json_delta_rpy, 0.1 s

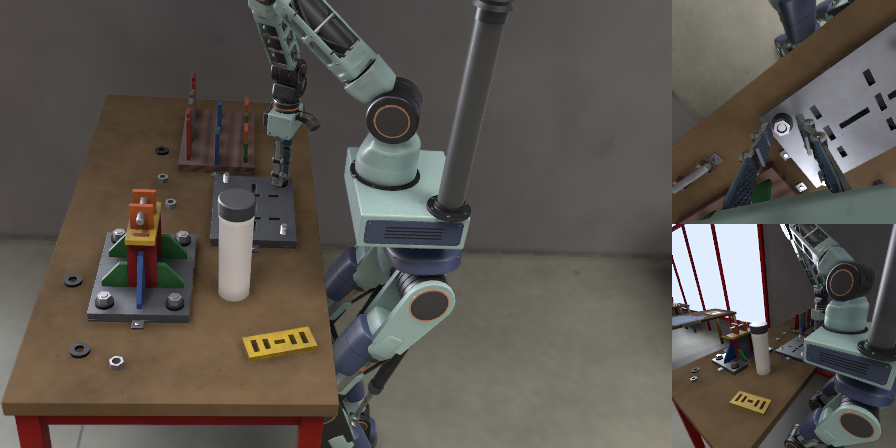R 229 -295 802, 0 0 -100, 35 94 0, 44. Base. Camera 347 1422 1839, -13 -82 -56, -99 9 10

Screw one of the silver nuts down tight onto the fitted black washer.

{"arm": {"rotation": {"roll": -0.1, "pitch": -0.2, "yaw": 11.8}}}
